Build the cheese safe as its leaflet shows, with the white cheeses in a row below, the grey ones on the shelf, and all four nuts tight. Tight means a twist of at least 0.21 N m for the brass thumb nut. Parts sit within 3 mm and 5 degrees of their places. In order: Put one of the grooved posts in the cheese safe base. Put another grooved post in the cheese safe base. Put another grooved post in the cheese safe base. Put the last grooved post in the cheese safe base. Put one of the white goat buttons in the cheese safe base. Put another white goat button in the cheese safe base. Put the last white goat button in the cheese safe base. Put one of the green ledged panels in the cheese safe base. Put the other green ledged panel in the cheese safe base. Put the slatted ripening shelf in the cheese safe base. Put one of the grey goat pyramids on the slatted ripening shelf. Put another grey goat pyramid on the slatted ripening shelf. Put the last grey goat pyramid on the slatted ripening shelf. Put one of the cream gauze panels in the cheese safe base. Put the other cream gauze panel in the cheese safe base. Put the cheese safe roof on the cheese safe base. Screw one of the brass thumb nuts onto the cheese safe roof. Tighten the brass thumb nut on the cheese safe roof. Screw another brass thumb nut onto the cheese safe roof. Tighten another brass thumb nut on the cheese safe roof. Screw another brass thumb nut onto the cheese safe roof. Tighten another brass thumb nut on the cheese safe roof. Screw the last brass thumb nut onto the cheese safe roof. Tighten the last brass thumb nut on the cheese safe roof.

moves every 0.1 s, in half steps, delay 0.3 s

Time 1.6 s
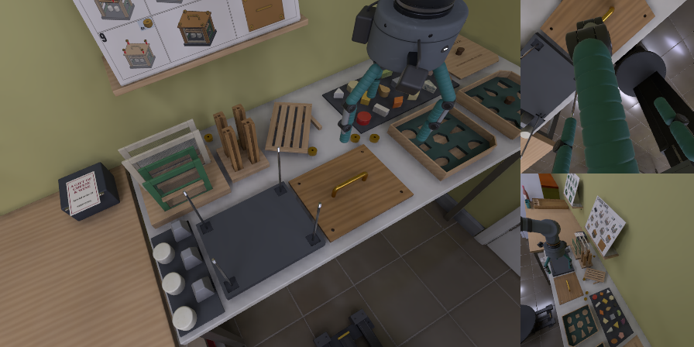C555 R544591341500600501588500547128e572508289

hold
B504500500
B516500500
B531500500
B544500500
B553500500
B558500499
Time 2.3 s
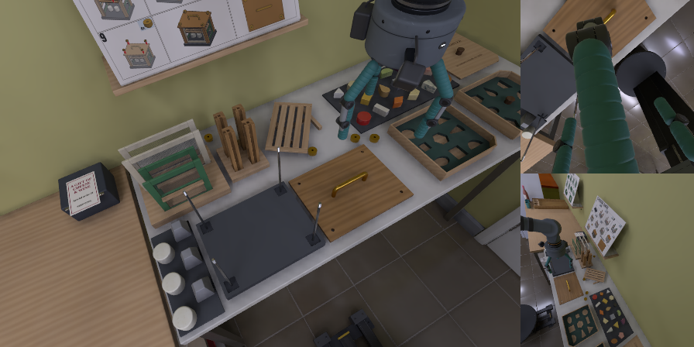C555 R542591343499600501588500547128e571508291

B557500499
B551500500
B542500500
B528500500
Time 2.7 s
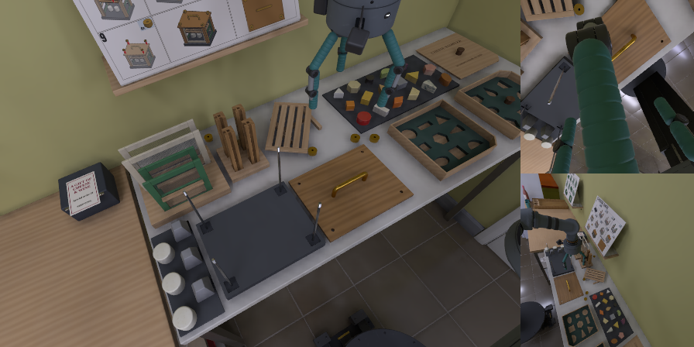C555 R531591365500600501588500547128e561508310

hold
hold
hold
hold
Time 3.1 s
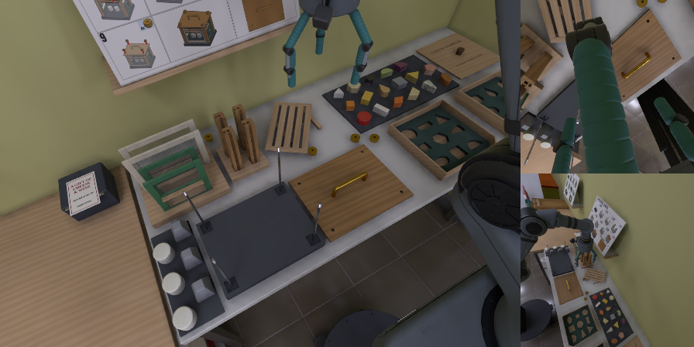C555 R523592380500600500588500547128e552508327

hold
hold
hold
hold
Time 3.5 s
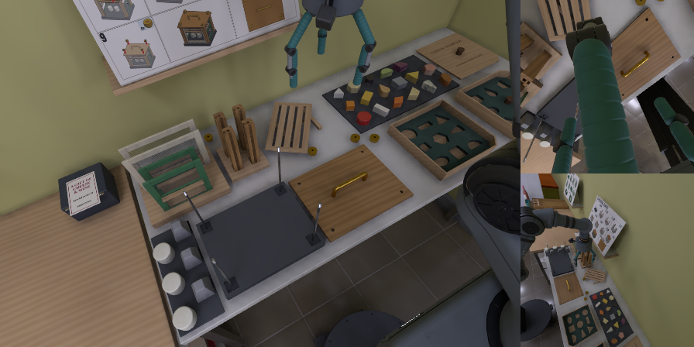C555 R524591378500600501588500547128e552508326

hold
hold
R488508500500490500460
R473516499502480499460
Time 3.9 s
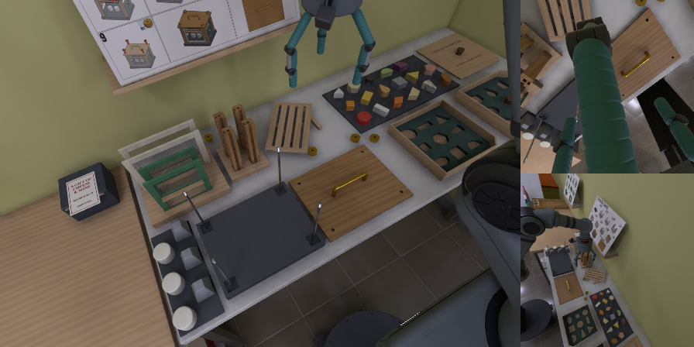C555 R524591378500600501588500547128e552508327

R448528498502464499460
R431536497503452498460
R421544499504444499460
R417546497504440499460
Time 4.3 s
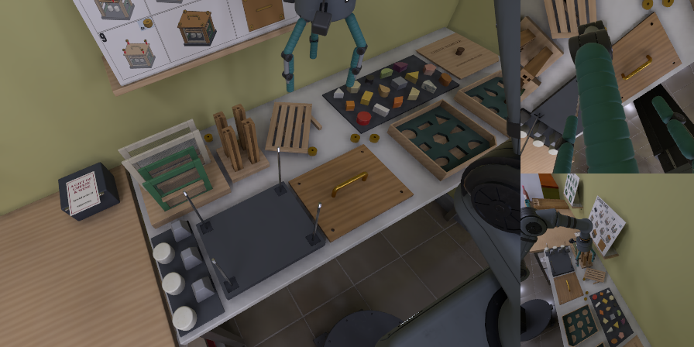C555 R520594378500600501583499556120e550509327

R417546497503440501460
R415546498504440502460
R418546499504442502465
R425540499504446502500
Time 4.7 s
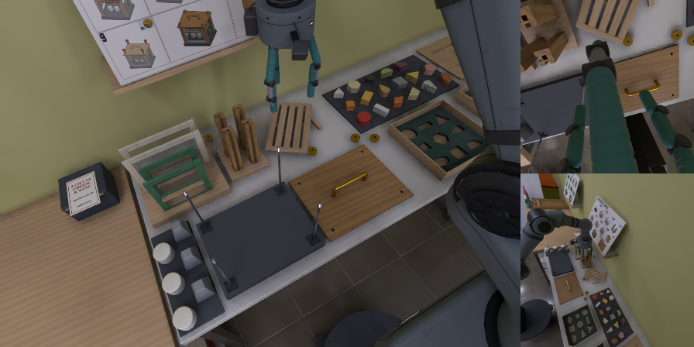C555 R503603378501600503552497585085e539514330

R442530499504458502500
R464520500504474502500
R483508499502488503500
R496500501501496502500
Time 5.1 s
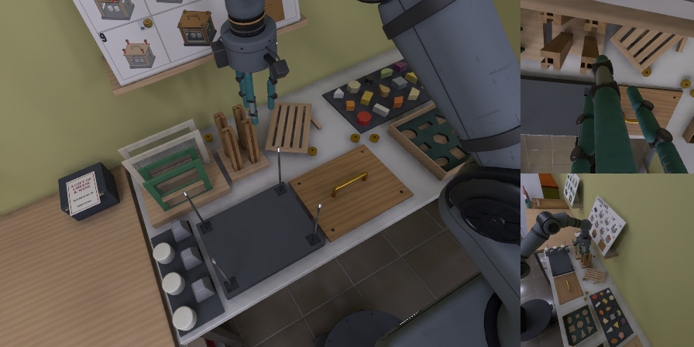C555 R486613377498600505513495599048e527522332

R501500502
hold
hold
R501506502
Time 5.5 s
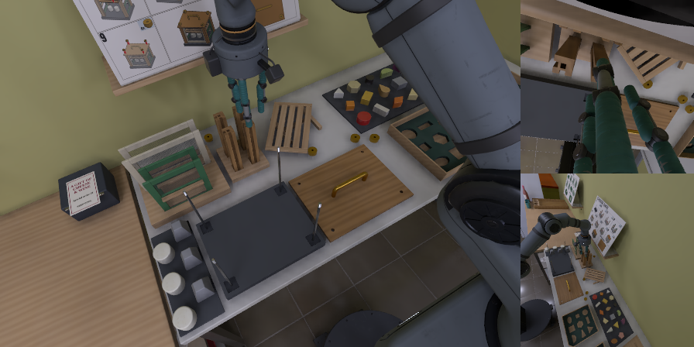C555 R483614377497600506504494600045e524524332

R501514502
R502528503
R501536504498502501500
R501540504
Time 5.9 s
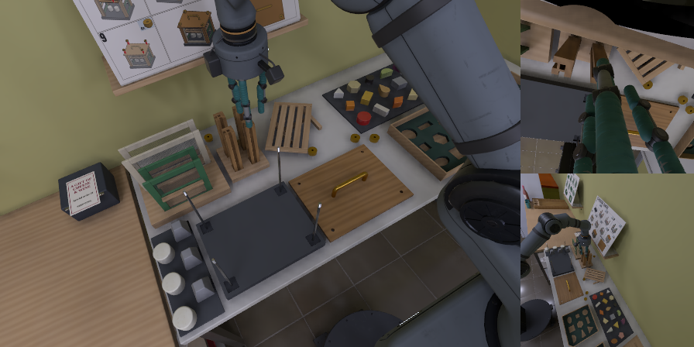C555 R483615378497600506505494600045e524524332

R499536503
R501528497
R502518496497500499500
R502508496496498498500
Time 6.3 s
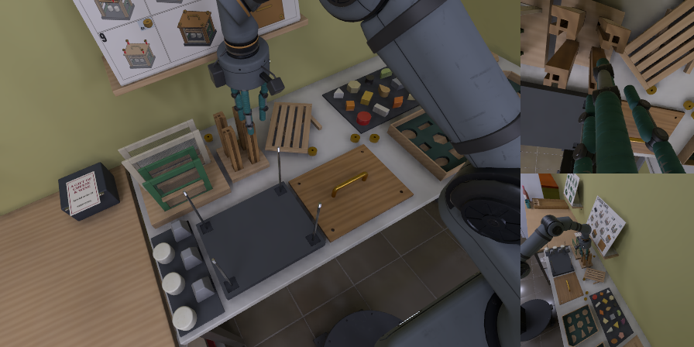C555 R483623378497600505506495600045e524527334

R502504496496500498500
hold
hold
hold
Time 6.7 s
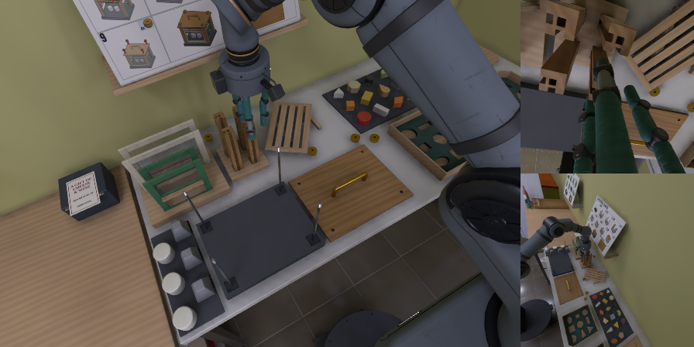C555 R483626378498600504505497600045e523530336

R500500500500500500460
R500502500500500500460
R500500500500500500460
R500500500500500500462
hold
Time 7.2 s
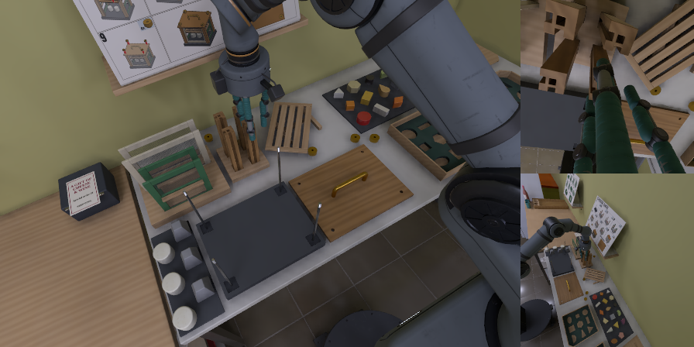C555 R483627377498600503506497600044e522530336

hold
hold
hold
hold
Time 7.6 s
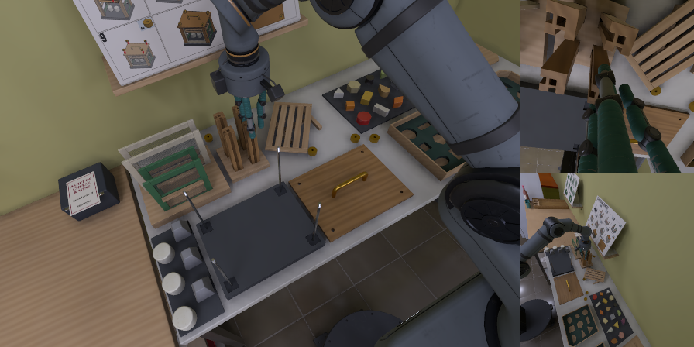C555 R483627377498600503505497600030e522530336

R502492499
R502486499
R503474498499502498500
R504462495499508498500
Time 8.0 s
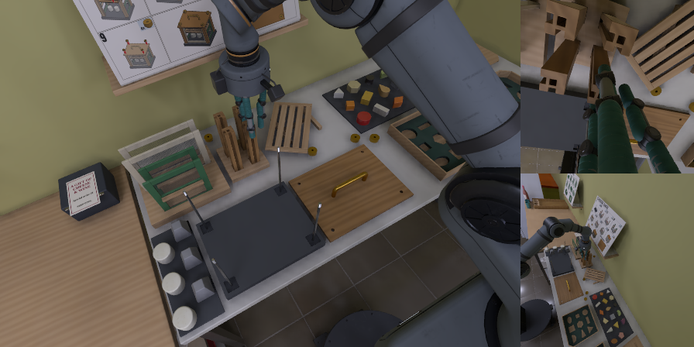C555 R483627377498600503505497600029e523530336

R509444485501524497500
R516430473499540498500
R524414463499558498500
R528406458499570498500
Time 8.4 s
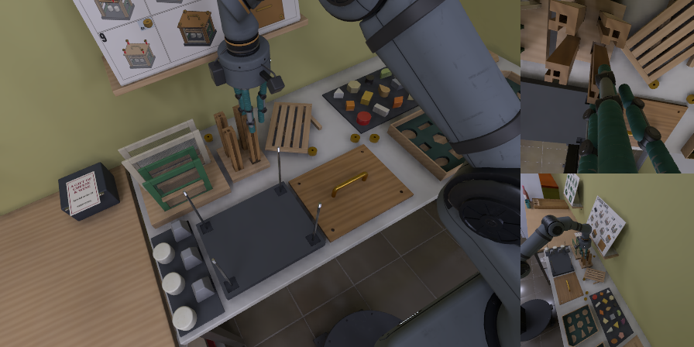C555 R484620377498600503510498599029e523528335

R530404454497574499500
R530404454497576499500
R530402454496578498500
R529404453496578498500
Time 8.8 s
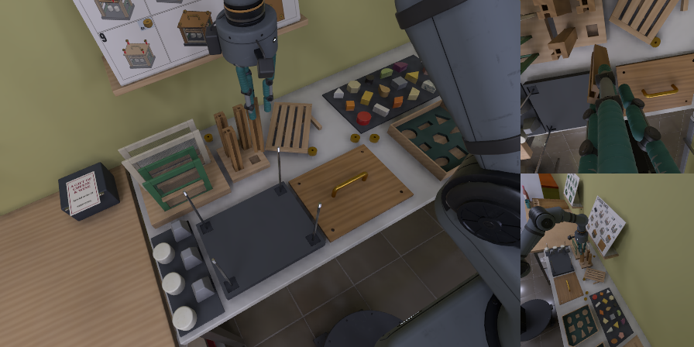C555 R489601369499600503552498585029e529516326

R530416447497576499500
R531432437497574499500
R537456421497566499500
R541480409497552499500
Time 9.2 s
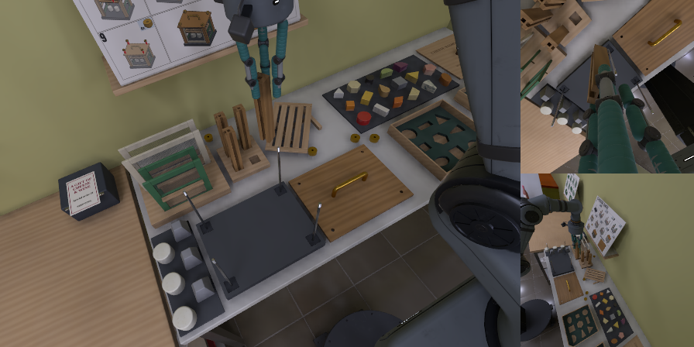C555 R495581359500600502590499543029e536507317

R547494403499532498500e563476432
R552498400498516497500
R553498406
R549500413
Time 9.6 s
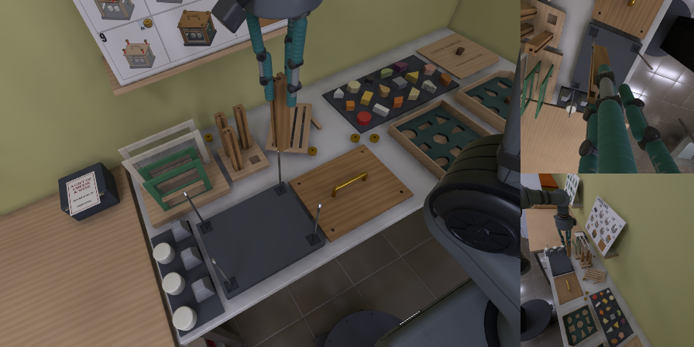C555 R504573341499600501600501501029e546500303

R536502434
R524500456
R511500481
hold
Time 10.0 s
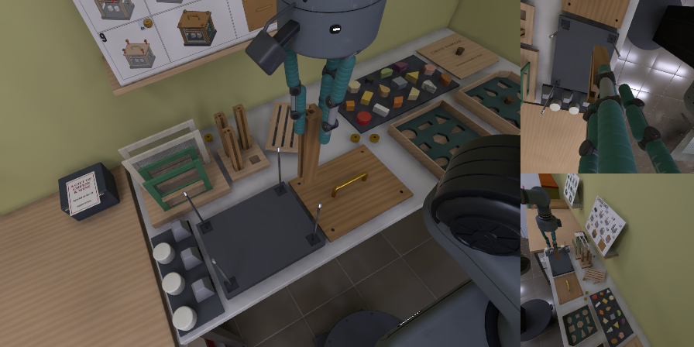C555 R514573322500600501600500497029e561498289

hold
R500500500
R501500497
R503502491501500502500
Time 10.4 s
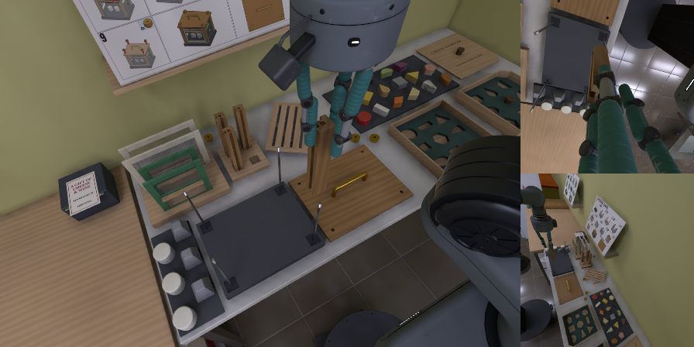C555 R516573318501600500600499497029e565498286

R505504482502498503500
R507506474502496503500
R508506468504496502500e540504510
R508508476e540502524
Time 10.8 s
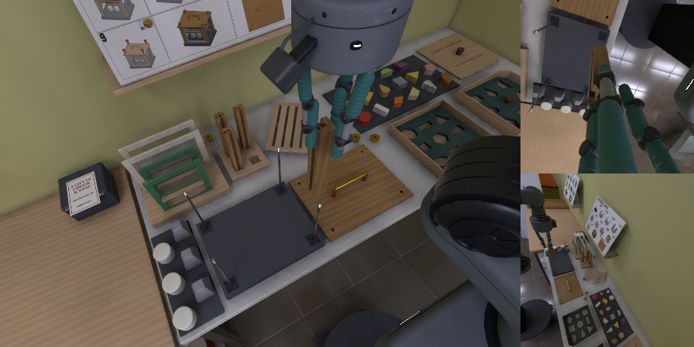C555 R517573317500600500600500497029e566498285

R510510489e524500518
R503508498
hold
hold
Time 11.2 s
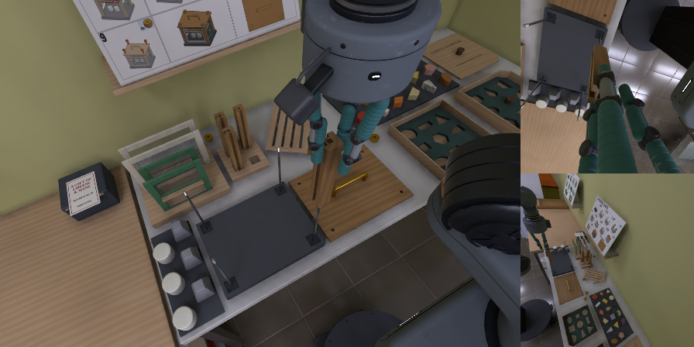C555 R518575312498600503600502500029e573499286

hold
R503502501
R501504502e506498506
R502506503e507498510
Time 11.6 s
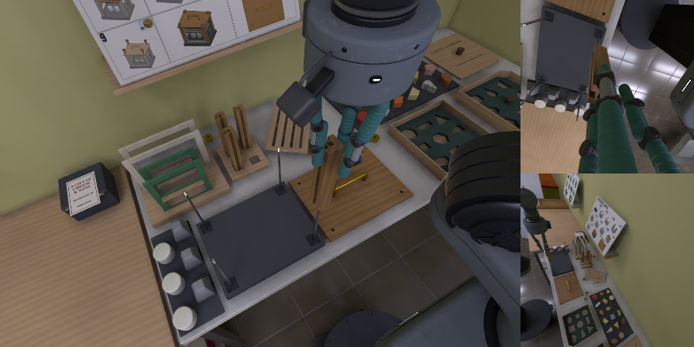C555 R518576311498600502600502499029e574499287

R504510502e505498508
R503510501e506500506
R500508500e503500505
R500504500e501500504
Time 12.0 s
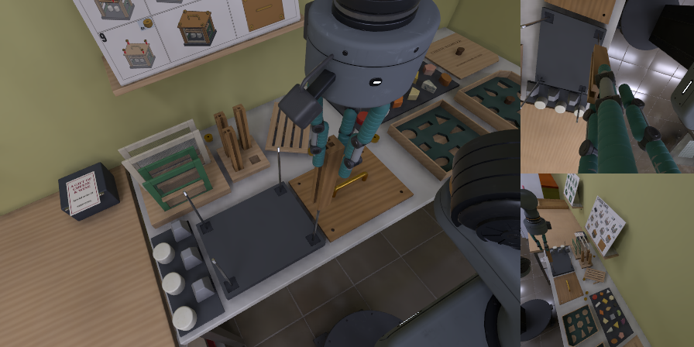C555 R519577312498600502600502499029e574499288

R500502500
hold
hold
R500508500502498499500
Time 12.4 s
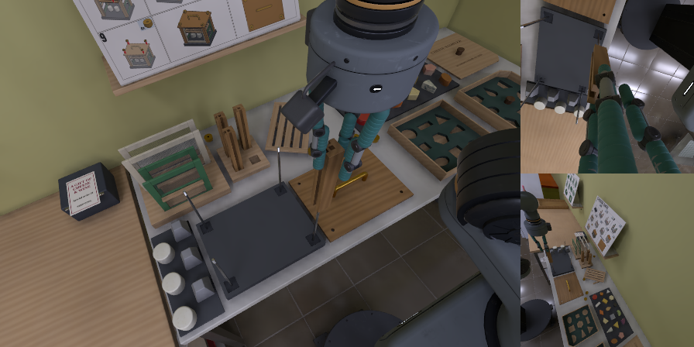C555 R519578312498600502600502499029e575499289

R500520500
R500538500e495496515
R498554501e492494524
R501570502e486496523
R501578502e478498517
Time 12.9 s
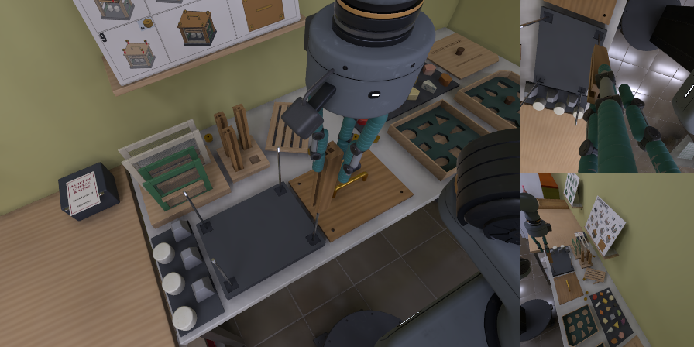C555 R519580312498600503600502500029e575499289

R500582500e467500515
R500582500502500499500e459502517
R498580501e454506521
R501576502e454510521
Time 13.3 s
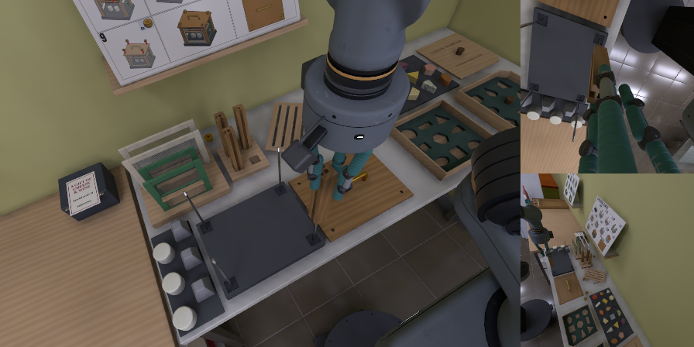C555 R518595312498600502600502500029e571498294

R501568502e457514518
R499556503e465516516
R499536503
R499520503
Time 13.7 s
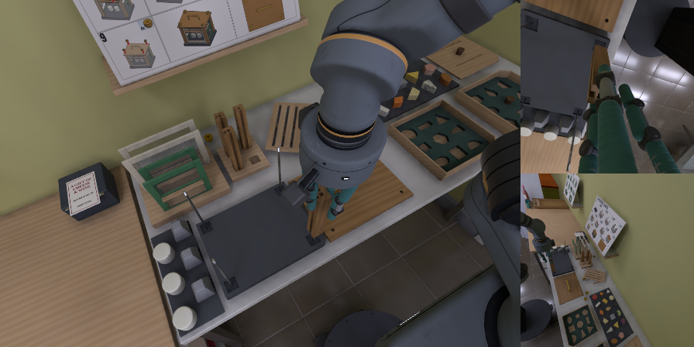C555 R518612312499600503600501500029e561499298

hold
hold
hold
R498500501500502500500
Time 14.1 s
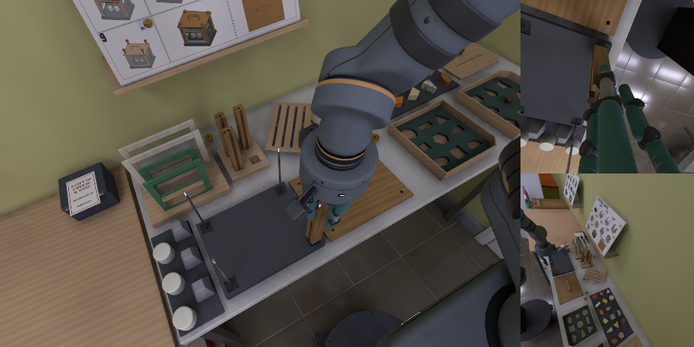C555 R518621312498600503600502500029e556502300

R500500500499504503500
R500502500
R501504502e506506501
Re506508501
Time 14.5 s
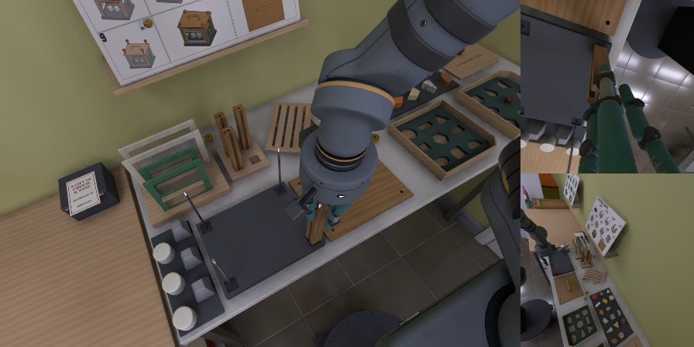C555 R518621312498600503600502499029e555502300

R501502502
hold
hold
R500498500
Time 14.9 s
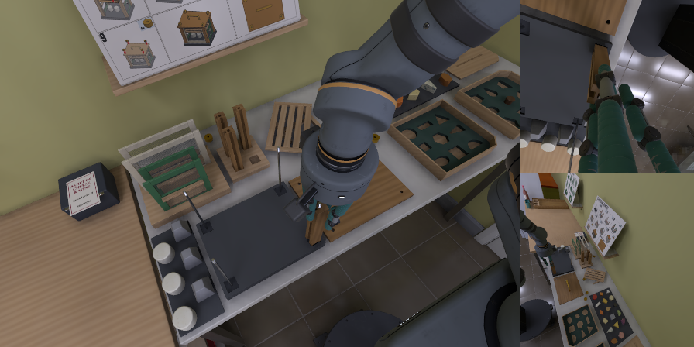C555 R518622312497600503600503499029e556503300

R499496498502500499500
hold
R500502500
hold
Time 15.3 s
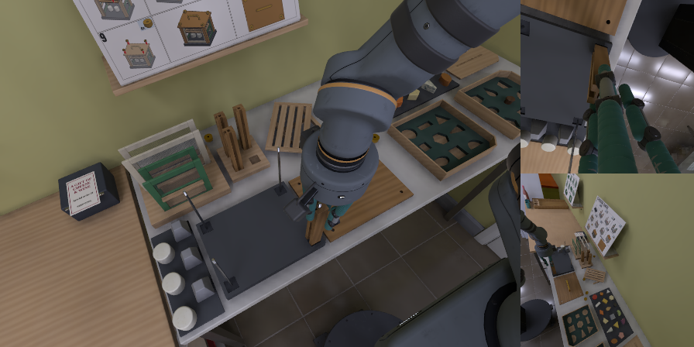C555 R518622312498600503600502499029e557503300

hold
hold
hold
R501500497
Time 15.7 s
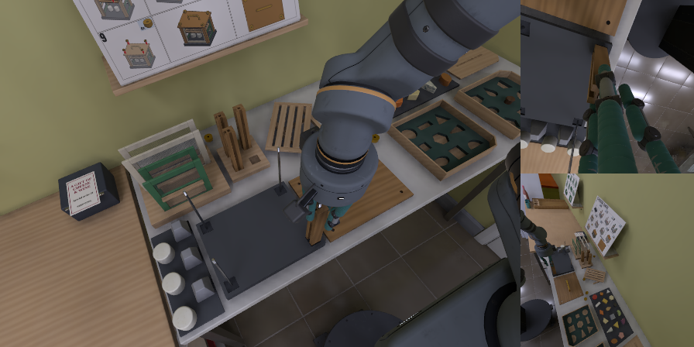C555 R518622312498600503600502499029e556503300

R501502497
R500504500
R500506500
R500506500
R500508500
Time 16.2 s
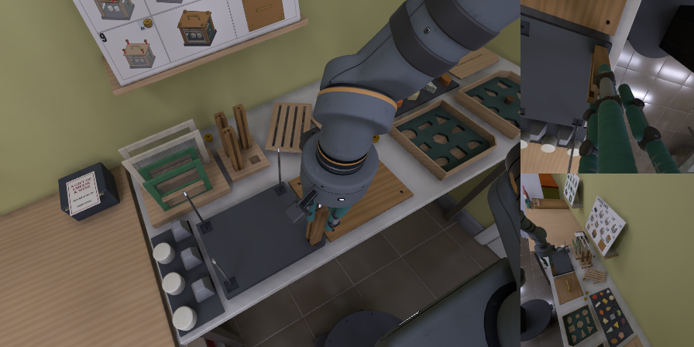C555 R518622311498600503600502499029e556503300

R500508500
hold
hold
R500502500498500501514
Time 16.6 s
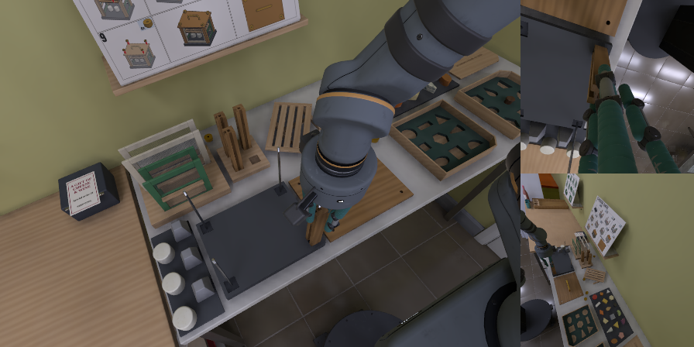C555 R518624311498600503600502499029e555503300

R500502500498500501513
hold
hold
hold
hold
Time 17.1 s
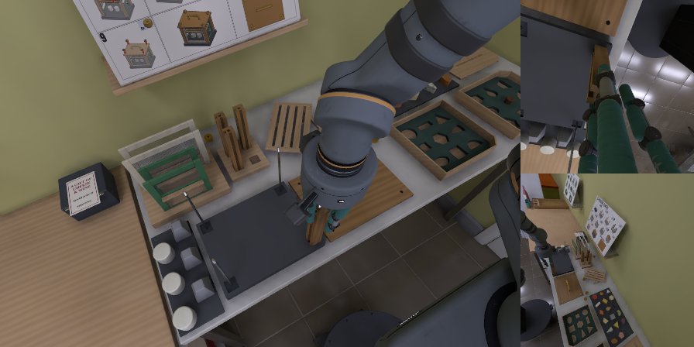C555 R518624311497600503600503499033e555503301

R500498500
R500492500
R500484500
R499466498
R497448502
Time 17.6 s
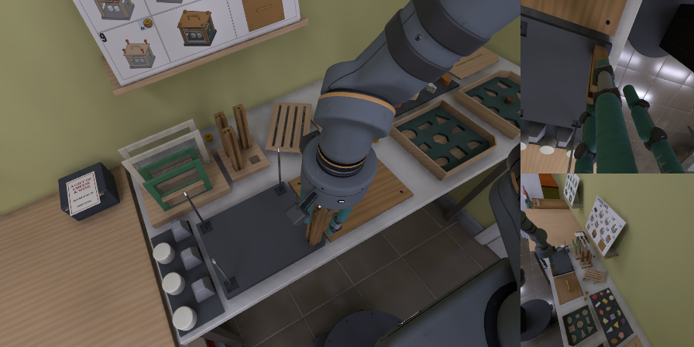C555 R518624311497600503600503499043e555503301

R488440515500504500500
R476440532500510500500
R457454554501516502500
R442470571503518501500
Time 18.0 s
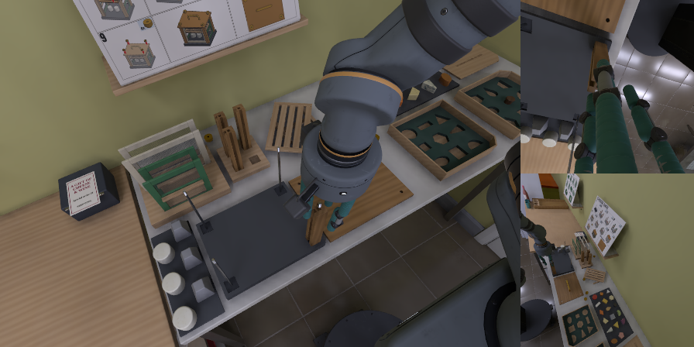C555 R518617311497600503600503499043e560501299

R435486580503522501500
R432494582502522503500
R431500585503522505500
R433502587505522504500
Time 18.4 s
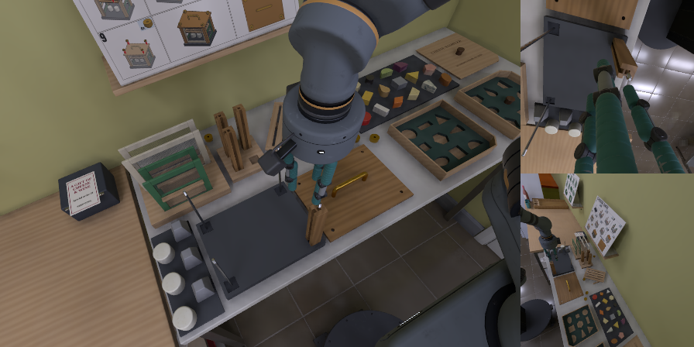C555 R510607322496600504599504489043e559501302

R434510586507522503500
R431518585506524506500
R433524584506524506500
R435526583506522506500
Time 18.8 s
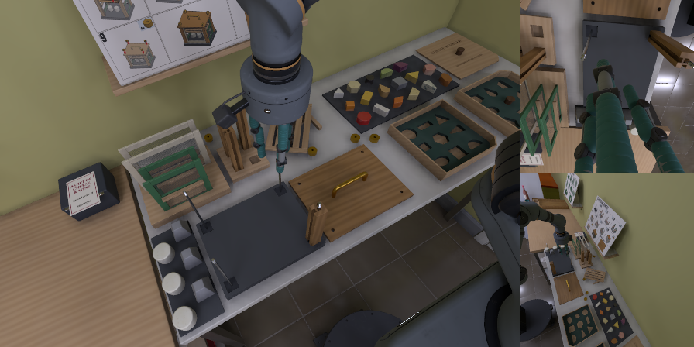C555 R496606340495600505596506473043e545506310

R435528580508520505500
R441526574507520503500
R456520557505516504500
R470514539505510504500
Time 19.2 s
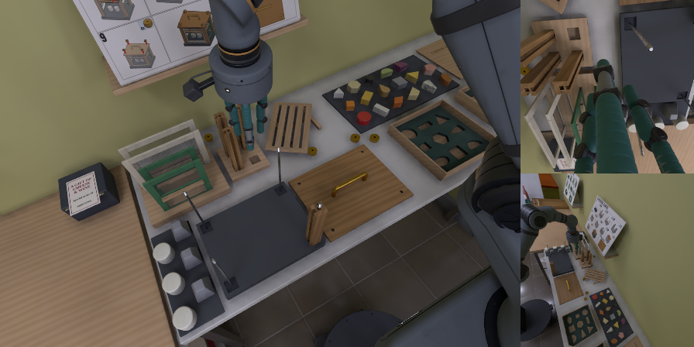C555 R482610358494599508590509457043e531515320

R487506520
R497502507503502501500
R498500501
hold
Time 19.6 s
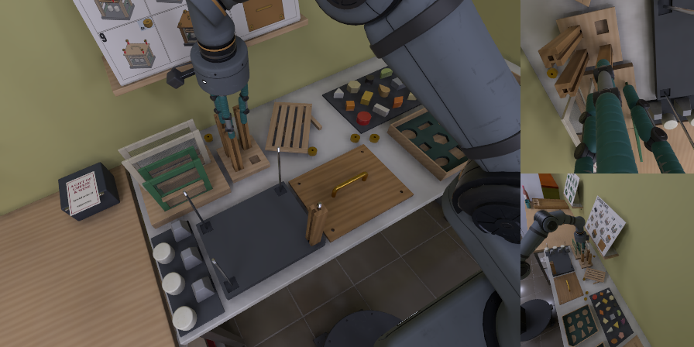C555 R472615370494599511584511447042e521524327

R500502500501500502505
R500508500
R499516503
R499530506500502500500
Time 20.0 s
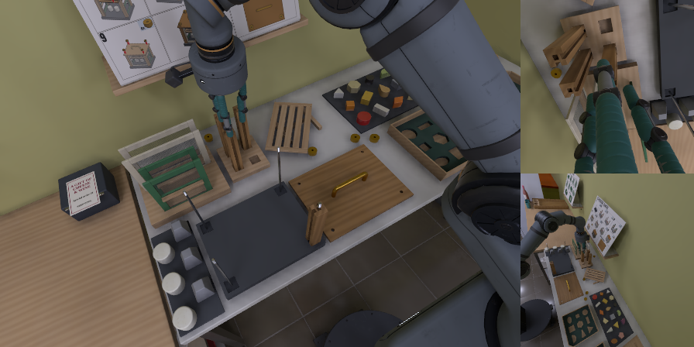C555 R472615371494599512584512446043e521525327

R499540506
R499542506
R499534503497500499500e496524512
R502522496494500499500
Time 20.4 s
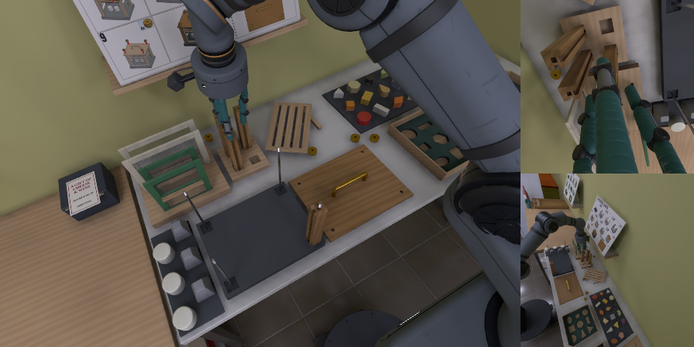C555 R471618371493599513583512446047e520526328

R503512491493500497500
R503506491493500497500
R503502493493500497500
R502500496
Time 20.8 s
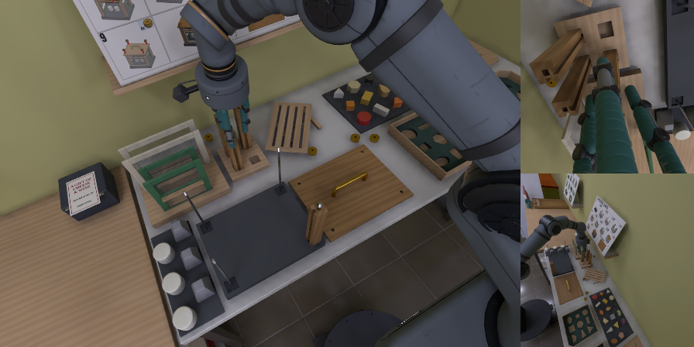C555 R471626372494599510583511445047e519531330

hold
hold
R500500500500500500460
R500502500500500500460
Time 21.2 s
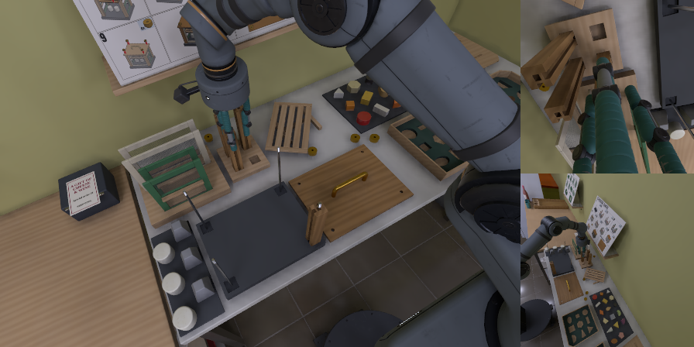C555 R472627370496600506583507445047e518532331

R500502500500500500460
R500500500500500500460
R500498500500500500464
hold
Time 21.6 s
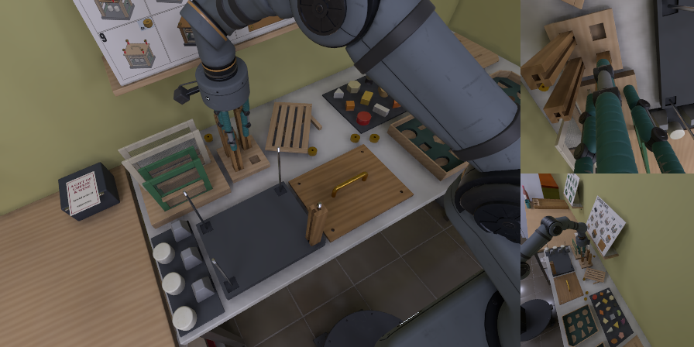C555 R472627370496600506583507445040e518532331

hold
hold
hold
hold
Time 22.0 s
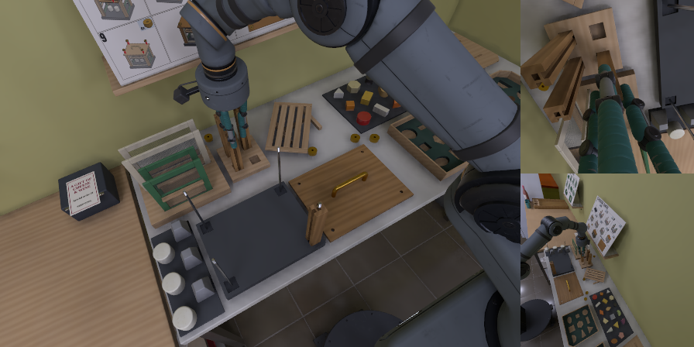C555 R472627370496600506583507445030e518532331

R500494500
R502488499
R502478496502498499500
R502470492500492500500
R501460476499472498500
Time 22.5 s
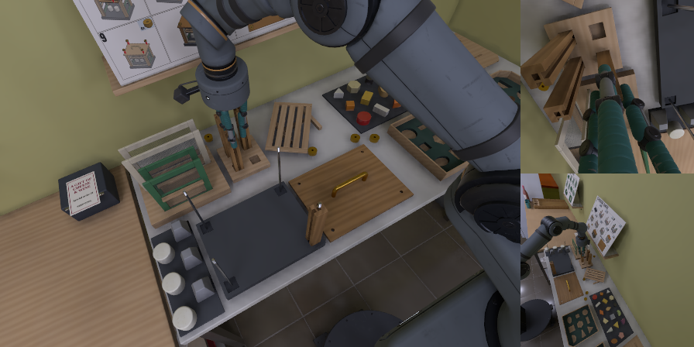C555 R472626370496600506583507445029e518532331

R498456456499450498500
R495452437499428498500
R494452425498414497500
R495452422498408497500
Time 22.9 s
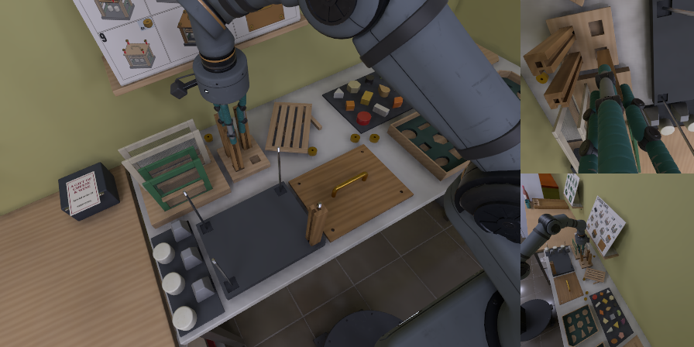C555 R472620368496600506588507453029e520528329

R494452421496406498500
R495452420496406498500
R495452420498404497500
R495450420499404496500
